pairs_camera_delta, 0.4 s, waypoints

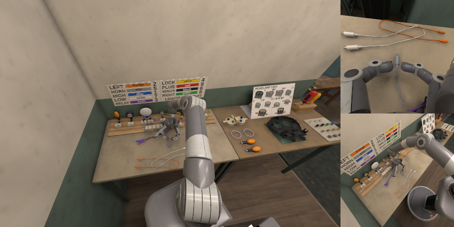R -4 207 988, -11 98 -14, -98 -13 -12, 15, tips 0 -21 157, 30 125 157, 0 18 160, -30 122 159. Base. Camera 890, 0 -71 -71

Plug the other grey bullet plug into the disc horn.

position x=-9 y=+38 z=+8 rotation rx=-0.4 ry=+0.4 rz=+0.8 grip=-1 thumb thumb_x=+0 thumb_y=+2 thumb_z=+0 index index_x=+0 index_y=+0 index_z=+0 middle middle_x=+0 middle_y=-2 middle_z=+0 ring ring_x=+0 ring_y=+3 ring_z=-3 | base forward=+0 left=+0 turn_left=+0.0
